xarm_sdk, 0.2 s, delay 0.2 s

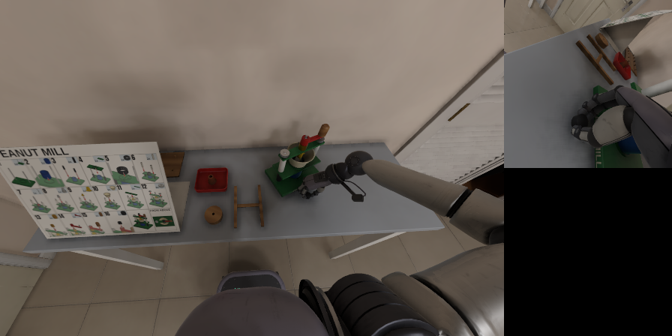R 390 -229 19, 0 0 -100, 10 99 0, 15, tips 13 24 104, 20 51 105, 5 52 105, -8 34 52. Base. Head -4 54. Camera 124 -7 571, 59 -4 -81, -7 -100 0
arm.set_servo_cartesian([390.3, -228.8, 18.7, 179.9, -0.1, 174.0])
arm.set_gripper_position(153)
arm.move_thumb(12.9, 24.3, 104.2)
arm.move_index(20.0, 51.1, 105.1)
arm.move_middle(5.1, 51.7, 104.8)
arm.move_ring(-8.3, 33.9, 51.8)
base.move(0.0, 0.0, 0.0)
head.move(-3.8, 54.0)

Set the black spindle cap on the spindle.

arm.set_servo_cartesian([394.8, -228.0, 94.1, 180.3, -0.1, 162.4])
arm.set_gripper_position(1)
arm.move_thumb(13.7, 37.1, 100.6)
arm.move_index(18.9, 44.6, 103.1)
arm.move_middle(4.9, 44.9, 102.0)
arm.move_ring(-8.3, 33.8, 48.7)
base.move(0.0, 0.1, 0.0)
